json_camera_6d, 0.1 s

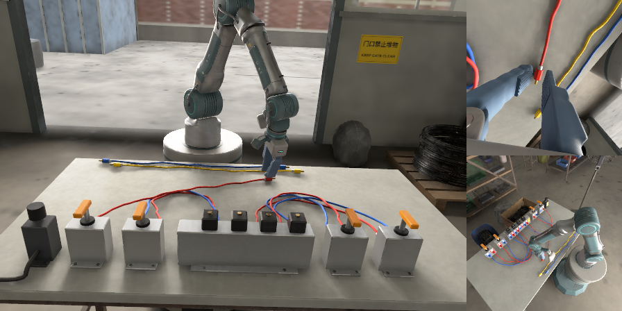R 116 45 1198, -12 77 63, -25 -64 73, 22. Base. Camera 1369, 4 -91 -40
{"arm": {"position": [0.116, 0.045, 1.198], "rotation": [-0.960, 0.071, -0.270, -0.251, -0.639, 0.727], "gripper": 0.022}, "base": [0.000, 0.000, 0.000]}

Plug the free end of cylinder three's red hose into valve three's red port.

{"arm": {"position": [0.112, 0.060, 1.209], "rotation": [-0.956, 0.076, -0.282, -0.264, -0.639, 0.722], "gripper": 0.022}, "base": [0.000, 0.000, 0.000]}
